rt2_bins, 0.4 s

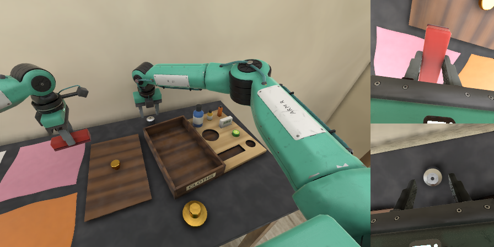R 778 -89 58, 17 1 -98, 0 -100 -1, 58. L 642 195 127, 1 -1 -100, -100 -9 -1, 35. Base. Head -20 40. Camera 136 -28 527, 71 -26 -65, -35 -94 0

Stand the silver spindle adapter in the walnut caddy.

0 130 128 109 128 128 128 120 128 128 128 128 128 128 184 128 128 128 128 128
